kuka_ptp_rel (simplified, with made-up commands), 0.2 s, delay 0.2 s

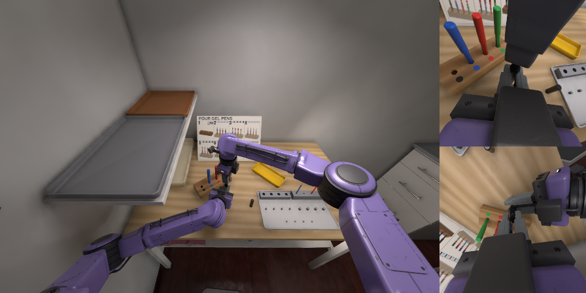R joints 93 11 81 73 -54 -99 -154, 544 4 945, 0 1 -100, -91 42 0, 12. L joints 35 27 111 108 -32 74 -135, 546 3 871, 84 -21 -50, -24 -97 0, 11. Torso joints 768. Base. Camera 135 6 1493, 76 5 -65, 7 -100 0

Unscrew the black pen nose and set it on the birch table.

R: GRIP(26.8)
L: GRIP(0.3)
